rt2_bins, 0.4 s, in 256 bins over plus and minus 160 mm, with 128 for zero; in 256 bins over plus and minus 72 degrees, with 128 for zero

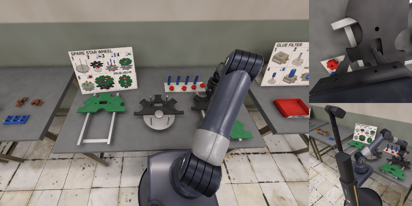R 562 -278 44, 0 0 -100, -100 3 0, 69. Base. Head -3 54. Camera 14 149 735, 58 -3 -81, -5 -100 0

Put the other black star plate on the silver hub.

0 119 143 162 128 128 144 118 128 128 128 128 128
